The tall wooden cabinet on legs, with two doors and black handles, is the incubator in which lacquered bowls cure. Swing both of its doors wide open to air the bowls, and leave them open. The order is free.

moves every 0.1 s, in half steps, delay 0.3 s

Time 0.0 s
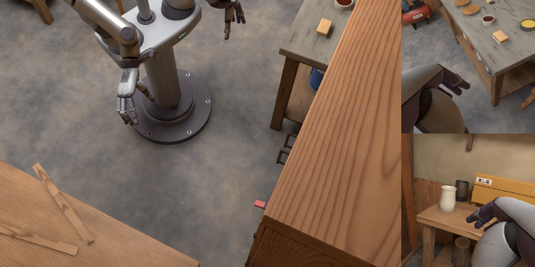C564 R432813425533584457458473413106t516488636i528615637m506616638r482616634 L513811513513591462453472416105t517512636i528385637m505384638r482384634

hold
R508508493500496496500t500506501i499494501m500494500r501494500 L494500508504502500500
R524518481498488490500t500511501i499489501m500488500r501488500 L483502520509506500500
R536530471498480483500t500511501i499487500m500488500r501488500 L472502532512512502500
R546540468500474479500t500512500i499489500m500488500r501489500 L464502542519516503500
R553546465502472479500t500511500i499490500m500488500r501489500 L459502551523516503500
R557544460505472478500t500511500i499488500m500488500r501488500 L461502556524516501500
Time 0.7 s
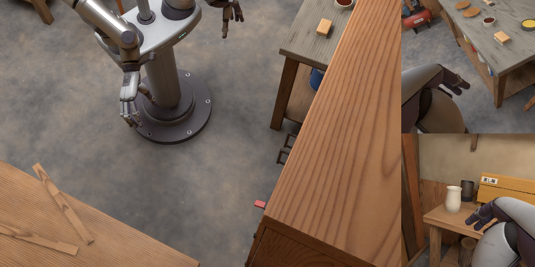C564 R437817422542581460464475410091t517498637i527605638m506606638r483606634 L510812517511594467449476417105t517512636i528385637m505384638r482384634

R557538460505472478500t500512500i499489500m500488500r501489500 L462500559524518501500
R558534458506472480500t500511500i499490500m500489500r501489500 L463498562526518502500
R556528462508476484500t500509500i500495500m500495500r500495500 L465498563526518502500
R555526464509478487500t500502500i500495500m500496500r500495500 L467498562526518502500
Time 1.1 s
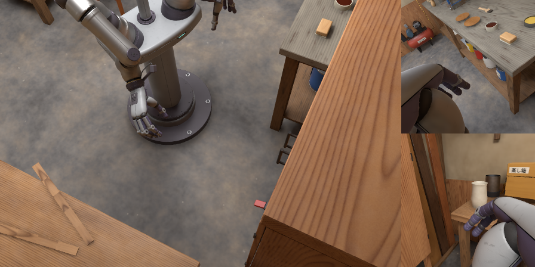C564 R449826414562574474480483403064t517510637i526591638m506592638r485592634 L501812530507598482439490422105t517512636i528385637m506384638r482384634

R556522466508480489500t500502500 L472498562526516502500
R556520466509482491500t500505499i500494499m500496499 L475498559524516501500
R555514468510484494500t500501500i500499500m500499500 L479496552521514500500
R553512472509488496500 L484496539518510500500
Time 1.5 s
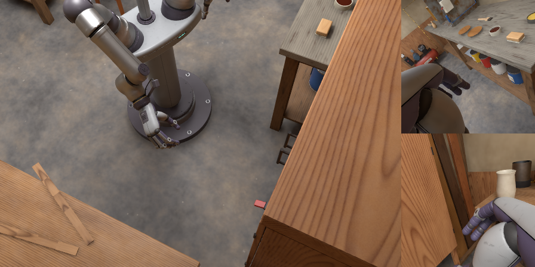C564 R461832408572569491496491400051t517518637i525584638m506585638r485585634 L494812544504600500429503430105t517512636i528385637m506384638r482384634

R554512474509490496500i500502500 L491498525511506501500
R555512477508490498500
R554510479507492499500 L499500502502500501500
R551510480507492499500
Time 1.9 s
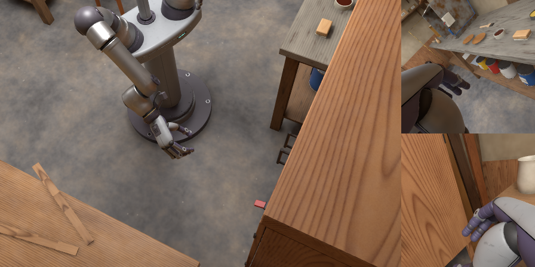C564 R473836402574567504506499400048t516519637i525583638m505584638r485585634 L490811554505599512423511437105t517512636i528385637m506384638r482384634

R552508482507494499500
R551508484506496501500
R552510487505496503500
R551510489504500502500
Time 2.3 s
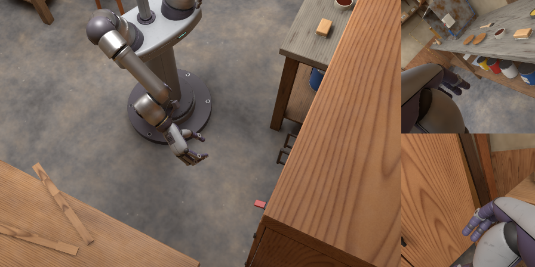C564 R485838398573567512511505401048t516519637i525583638m506584638r485585634 L490811554504599513423512437105t517512636i528385637m506384638r482384634

R555510491504502502500
R554510492503502504500
R552510491501504503500
R553510494499506502500
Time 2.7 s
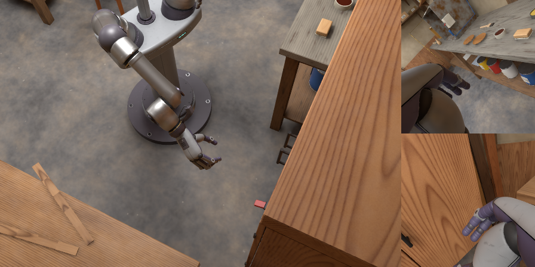C564 R495840396572568515512509401048t516519637i525583638m505584638r485585634 L490811554504599513423512437105t517512636i528385637m505384638r482384634

R549510497499506502500
R539508498497506501500
R534508500498506499500
R538512502496508498500
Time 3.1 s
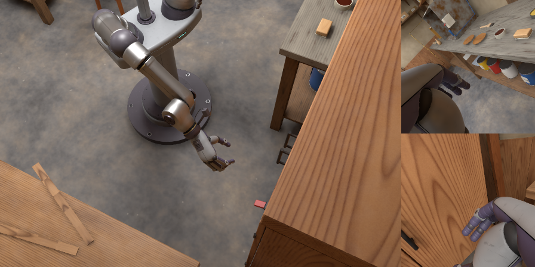C564 R507843395570570514509511401048t516519637i525583638m505584638r485585634 L490811554504599513423512437105t517512636i528385637m506384638r482384634

R548512503495510497500
R560516507491512495500
R570518508490514493500
R577520509489514490500
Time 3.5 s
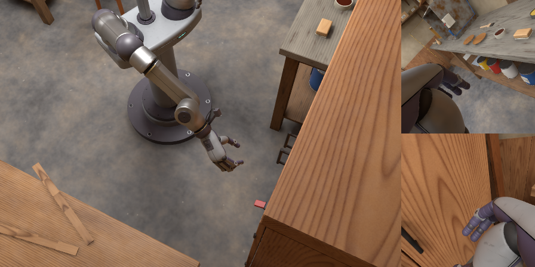C564 R516845394570571509504509401048t516519637i525583638m505584638r485585634 L490811554504599513423512437105t517512636i528385637m506384638r482384634

R568516509492510489500
R544506503494508490500 L500500500
R524504501
hold
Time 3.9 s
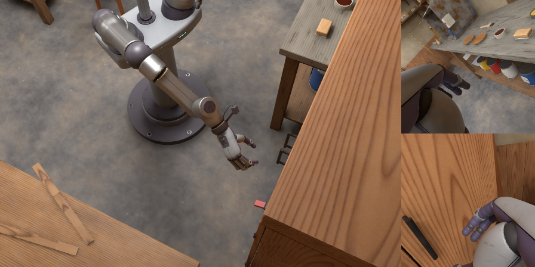C564 R530849396574567498495502400048t516519637i525583638m506584638r485584634 L490811554504599513423512437105t517512636i528385637m505384638r482384634

hold
R500500500
R507500499t500505500i500496500m500495500r500495500
R522502496499502497500t500506500i500495500
R540504496498504492500m500495500r500494500
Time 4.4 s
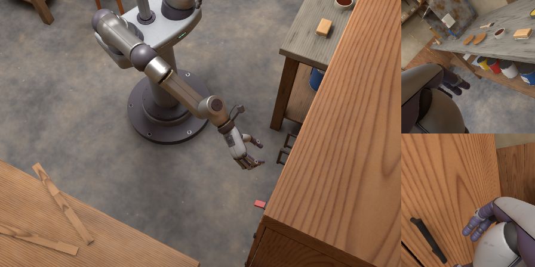C564 R533849396575566496493501400048t516519637i525583638m506584638r485584634 L490811554504599513423511437105t517512636i528385637m506384638r482384634

R555502495498506487500t500505500i500496500m500495500r501494500
R561502496499506486500t500505500i500496500m500495500r501494500
R555500495497506485500t500505500i500496500m500495500r501494500
R548498496497506485500t500505500i500496500m500495500r501494500
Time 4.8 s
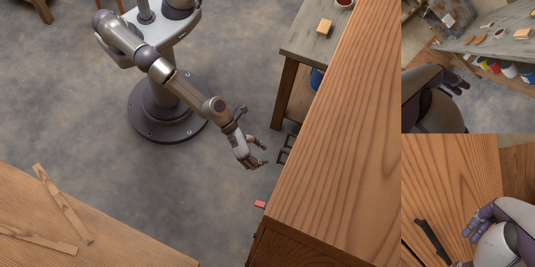C564 R539849395578563494492500400038t517524637i525579638m506579638r486579634 L490811554504599513423512437105t517512636i528385637m506384638r482384634

R534500495497506485500t500505500i500496500m500495500r501494500
R525500500498506487500t500505500i500496500m500495500r501494500
Rt500505500i500496500m500495500r501494500
Rt500505500i500496500m500495500r501494500
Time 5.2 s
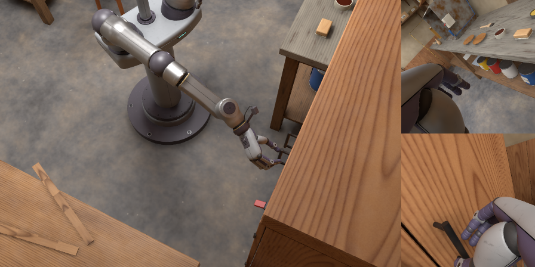C564 R551849394584554490488500401027t517530637i525574638m506572638r486571634 L490811554505599513423512437105t517512636i528385637m506384638r482384634

Rt500506500i500496500m500495500r501494500
Rt500506500i500496500m500495500r501494500
Rt500506500i500496500m500495500r501494500
Rt500506500i500495500m500497500r500500499
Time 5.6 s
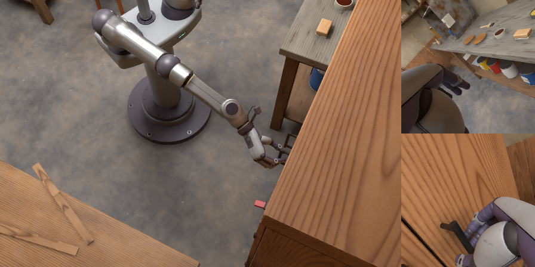C564 R553849394585550487486500401016t517536637i524569638m506566638r487564634 L490811554504599513423512437105t517512636i528385637m506384638r482384634

Rt499506499i500495500m500500499
Rt499501499i500495500
Ri500495500m500500499
Ri500495500
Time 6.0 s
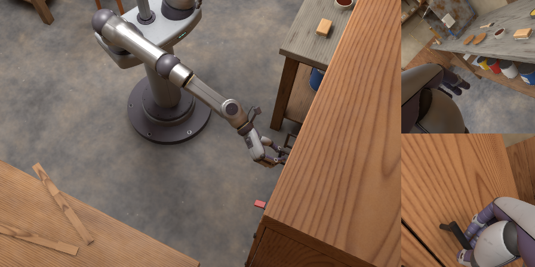C564 R553849394585550487486500401006t517541638i524564638m505563639r487561634 L490811554504599513423511437105t517512636i528385637m506384638r482384634

Rt500504499i500498499
R500500500t502519493i499491496m500494497r500498499
R498500499t504529488i499486493m500491496r500497499
R494500499501500503500r500496499
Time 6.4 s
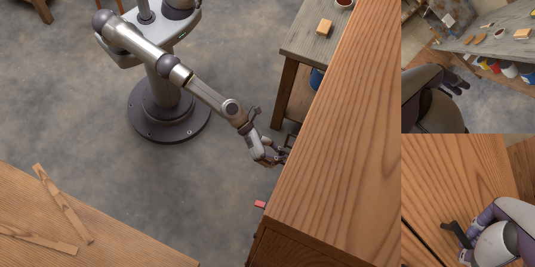C564 R553849394585550487486500401004t516542637i523559638m505564638r487562634 L490811554504599513423511437105t517512636i528385637m506384638r482384634

R489500499501502507500t503528487i499485493m500490496r500496498
R481500501502502510500t504531484i499483492m500489495r500495498
R467502507504502514500t504534482i499482491m500489494r500494498
R449502511504502518500r500495498
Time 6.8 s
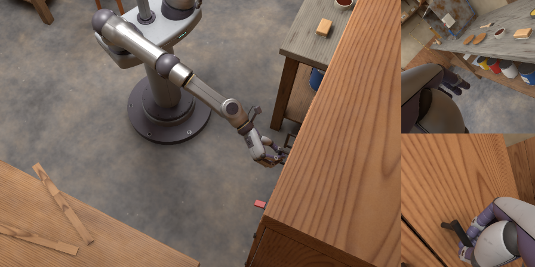C564 R552849394584553487486499401000t517546636i523557637m505562637r487562633 L490811554504599513423511437105t517512636i528385637m505384638r482384634

R436502514506502519500i499482491
R425502514506502519500t505533482m500493497
R412502512506500519500
R400502508505500521500i498481491
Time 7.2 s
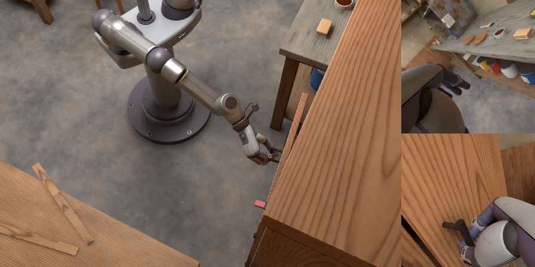C564 R543849397577562487484499401000t516548635i523556637m506559636r487561633 L490811554504599513423511437105t517512636i528385637m506384638r482384634

R399504503504500518500t506532482
R399504499505500516500t506532483m500493496r500496498
R397504493506500514500t506531483i498480490r500495498
R400504488504500514500
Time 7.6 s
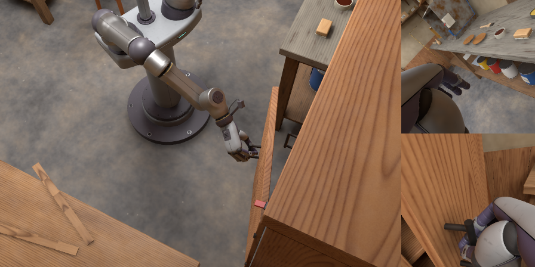C564 R523850399568572488484499401000t516550634i523557637m506558636r487562633 L490811554504599513423511437105t517512636i528385637m506384638r482384634

R401504482503500511500
R406502477504498509500
R404502472503498506500t506530484
R409502467502498505500
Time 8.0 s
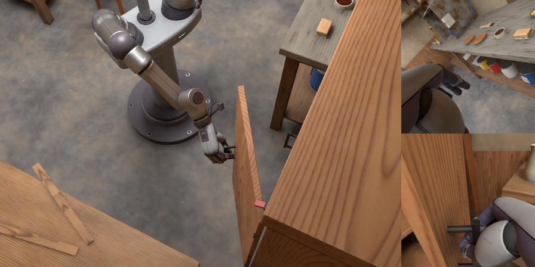C564 R501850396561579489483499401000t516551634i523557637m506558636r487563633 L490811554504599513423511437105t517512636i528385637m506384638r482384634

R411502462503500504500
R419502461503500504500i498479489m500492496
R429502463501502503500
R443502467r501492497
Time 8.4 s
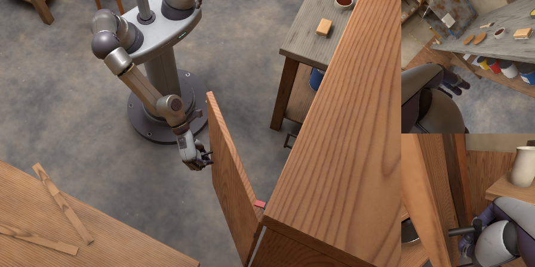C564 R481850389558581490485499401000t515551634i523558637m506558636r487563633 L490811554504599513423511437105t517512636i528385637m506384638r482384634

R458502478r501493497
R469502486500502500500t506531482r500495498
R483502493i498478489
Rt506530483
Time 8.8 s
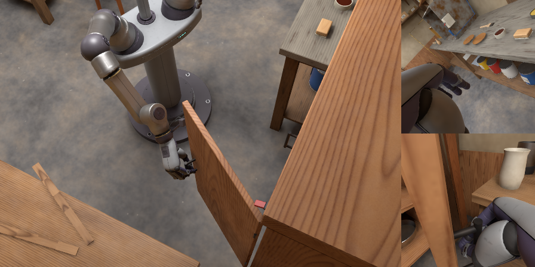C564 R469850381557582490484499401000t515552634i523558637m506559637r487564634 L490811554504599513423511437105t517512636i528385637m505384638r482384634

hold
hold
R494502506502502501500t506528484i498480490m500492495r500495498
R490502506t504511494i499492496m500500498r500501499
R487502507502504501500t502487501i501509500m500509500r500504499
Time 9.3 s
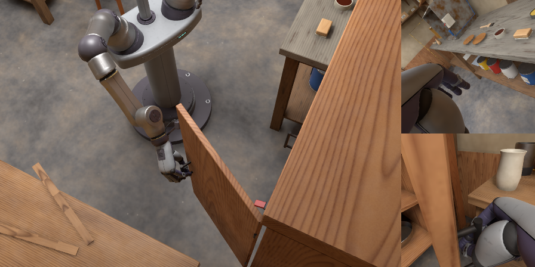C564 R467850380557582489484498401000t515552634i523558638m505559637r487564634 L490811554504599513423511437105t517512636i528385637m505384638r482384634

R481502506504504502500t501475503i501511500m500509500r500504499
R476504507504504502500t501476503i501514500m500511499r499506499
R467502507503506504500t500484502i501511500m500507498r499508500
R458500512502508505500i501507500r499506500
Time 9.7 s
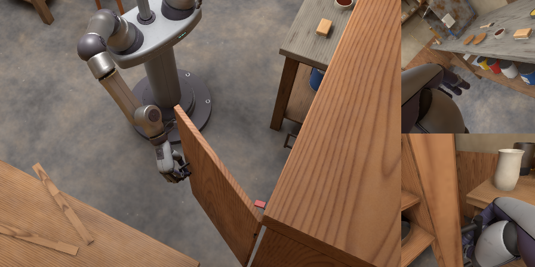C564 R465850381556582489483499402009t517543635i524564637m506572639r486571634 L490811554504599513423511437105t517512636i528385637m505384638r482384634

R456498520501508507500m500501500r500502500
R474498545495508513500m500498500
R498494572487510520500
R520494585483512523500m500498500
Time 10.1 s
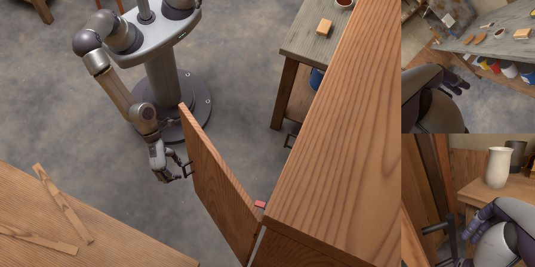C564 R456851383552584488478499402033t516528637i525576638m506578637r486577634 L490811554504599513423511437105t517512636i528385637m506384638r482384634

R535496584483512523500
R552498577481512524500
R569498570479512523500
R587502549478512520500
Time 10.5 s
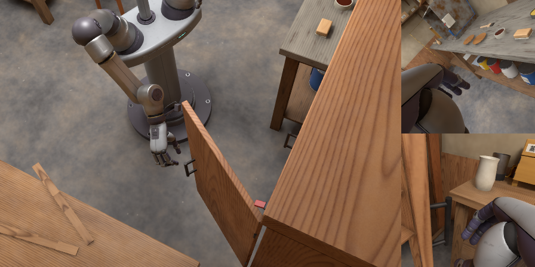C564 R458849399538589474471485405032t516527637i525576638m506576637r486577634 L490811554504599513423512437105t517512636i528385637m505384638r482384634

R597504522478512516500
R599506496480510512500
R595506475482508509500
R579506454485506508500
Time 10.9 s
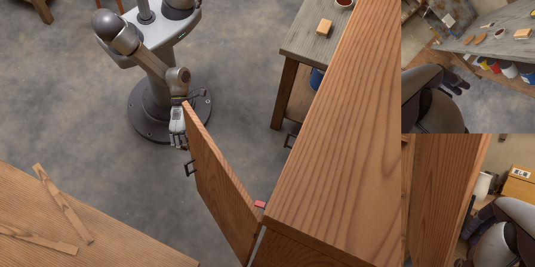C564 R475849409521588457466465412032t516527637i525576638m506576637r486577634 L490811554505599513423512437105t517512636i528385637m506384638r482384634

R563504441486506506500
R544504435489506503500
R528504434492504502500
R510500438494502503500
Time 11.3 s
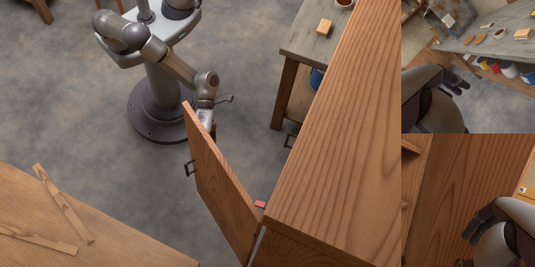C564 R492850400513583446464454419032t516527637i525576638m506576637r486577634 L490811554505599513423512437105t517512636i528385637m506384638r482384634

R499500445495502502500
R488500451496502500500
R476502456497502501500
R457500457
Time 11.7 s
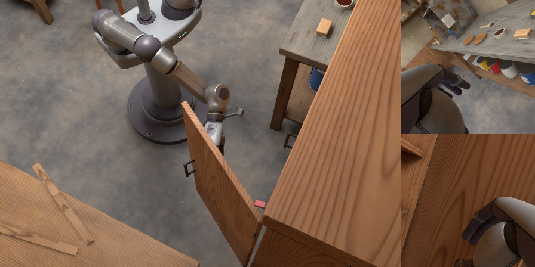C564 R495851387509581443463449422032t516527637i525576638m505576637r486577634 L490811554505599513423512437105t517512636i528385637m505384638r482384634

R441500453502500501500
R428498444503500499500
R428498439503500499500
R429500438504500497500
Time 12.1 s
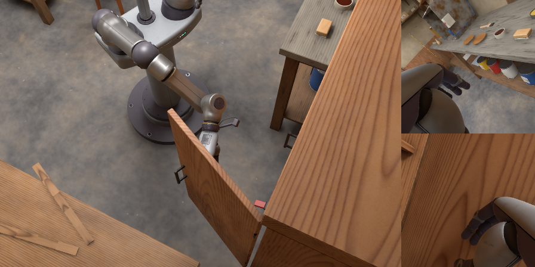C564 R486851377508581442463449423032t516527637i525576638m506576637r486577634 L490811554504599513423511437105t517512636i528385637m505384638r482384634

R437500439502498496500
R445500441
R452498445499496497500
R458500451
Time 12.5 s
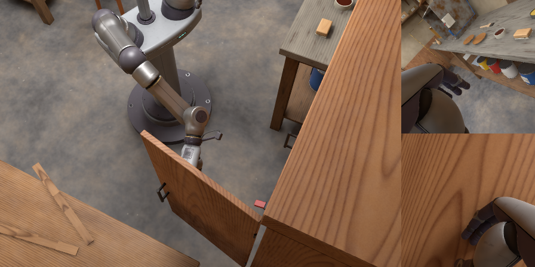C564 R471851364509583444462451421032t516527637i525576638m505576637r486577634 L490811554504599513423511437105t517512636i528385637m506384638r482384634

R462498453499496497500
R471500457500496496500
R475500462
R482500470499498497500
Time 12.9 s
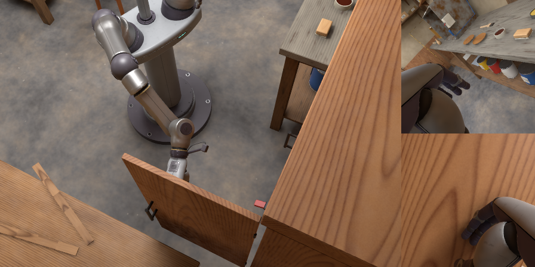C564 R462851353512582445463452420032t516527637i525576638m505575637r486577634 L490811554504599513423511437105t517512636i528385637m505384638r482384634

R482500475
R485500481498498499500
R491500486498498499500
R495500493
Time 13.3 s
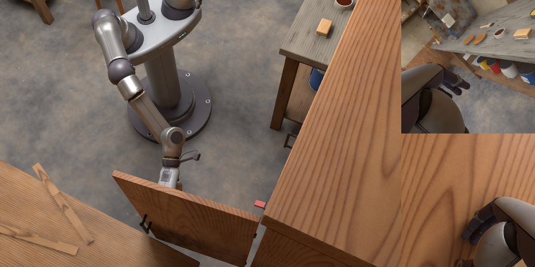C564 R457851345515582445464452420032t516527637i525576638m506575637r486577634 L490811554504599513423511437105t517512636i528385637m505384638r482384634

hold
R500500500
hold
R504500502t500496500i500503500m500504500r500503500
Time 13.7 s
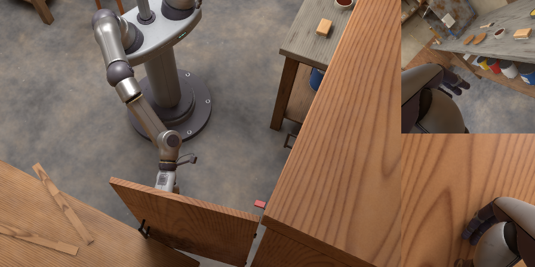C564 R456851344515582444464452420032t516527637i525576638m505575637r486577634 L490811554504599513423511437105t517512636i528385637m505384638r482384634

R519502510502498496500t500492500i501508500m500509500r499508500
R539504521504494493500
R556504532506490492500
R569506541508490489500
R580506549509488487500
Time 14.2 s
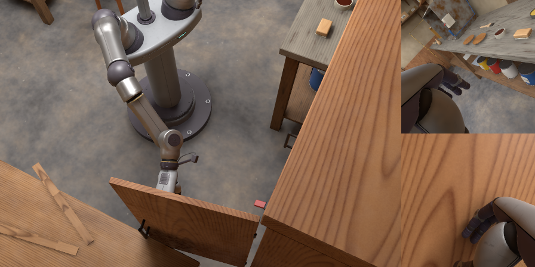C564 R459851345518582445464453419042t516522637i525581638m505581637r485581634 L490811554504599513423511437105t517512636i528385637m505384638r482384634

R579506551509486487500
R580504554510486485500
R581504556510488485500
R579504560512486486500
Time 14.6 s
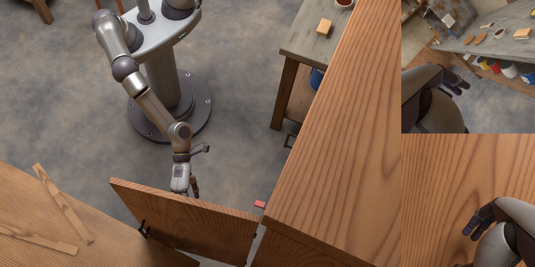C564 R477853356531583453469462413048t516519637i525584638m506584637r485585634 L490811554504599513423512437105t517512636i528385637m506384638r482384634

R578502562511486488500
R575500564511486488500
R574500569514486487500
R567498570514486487500
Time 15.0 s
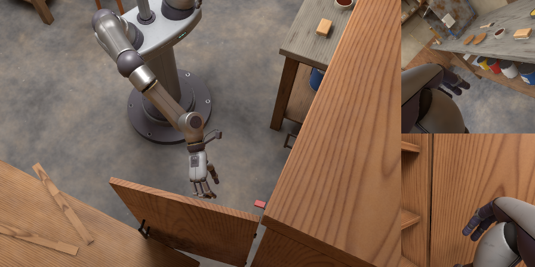C564 R495854369543582463474472408048t516519637i525584638m505584637r485585634 L490811554504599513423512437105t517512636i528385637m506384638r482384634

R567496574514486487500
R563494574514488487500
R564494575514488487500
R563494574511488488500
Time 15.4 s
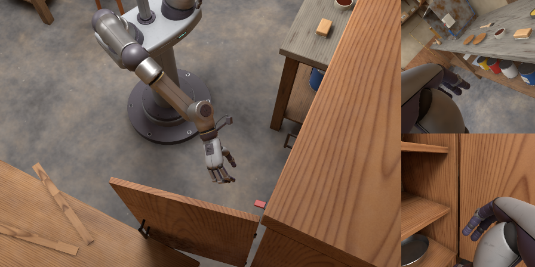C564 R511853385555580476481484403048t516519637i525584638m505584637r485585634 L490811554504599513423512437105t517512636i528385637m506384638r482384634

R562494576511488488500
R563492565511492488500
R564494554508494489500
R557494542506496489500
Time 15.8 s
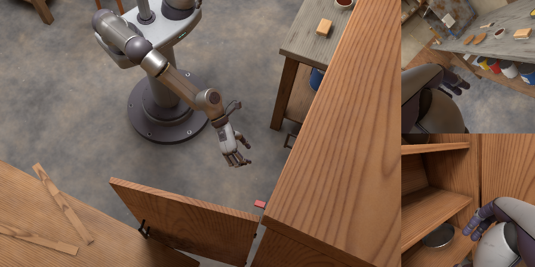C564 R526851402564576488489494401048t516519637i525584638m506584637r485585634 L490811554504599513423512437105t517512636i528385637m506384638r482384634

R541494529504496493500
R522498514
R507498504501500498500
hold
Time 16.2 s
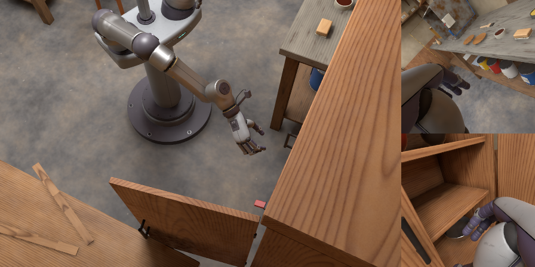C564 R538850412569572494492500400048t516519637i525584638m506584637r485585634 L490811554504599513423512437105t517512636i528385637m505384638r482384634

hold
R520500497499500497500t500504500i500498500m500498500r500498500
R543500496498502495500t500506500i500496500m500496500r500495500
R560502498499502493500t500506500
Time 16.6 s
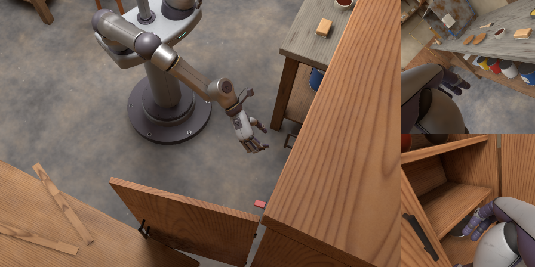C564 R539850412570571494492500400048t516519637i525584638m506584637r485585634 L490811554504599513423511437105t517512636i528385637m505384638r482384634

R567500497498502490500t500504500i500496500m500496500r500495500
R565500496498504487500t500504500i500496500m500496500r500495500
R559500495499504486500
R545498497498504487500t500503500i500497500m500496500r500496500
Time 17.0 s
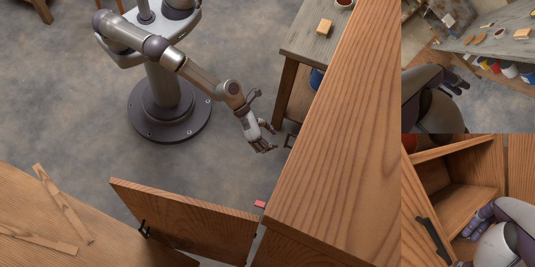C564 R550850411573567493491500400038t516525637i525580638m506580637r486580634 L490811554505599513423512437105t517512636i528385637m506384638r482384634

R533498497497504489500t500504500i500497500m500496500r500496500
R517498498t500504500i500497500r500496500
R505502498499502497500t500504500i500497500m500496500r500496500
R501500498t500504500i500497500m500496500r500496500
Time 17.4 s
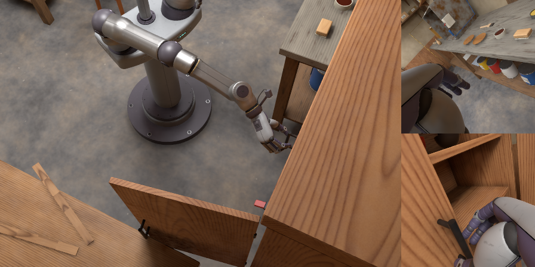C564 R560850411578561491489500401032t517528637i525576638m506576637r486575634 L490811554505599513423512437105t517512636i528385637m506384638r482384634

Rt500504500i500497500r500496500
Rt500504500i500497500m500496500r500496500
Rt500504500i500497501m500496501r500496500
Rt500504500i500497501r500496500
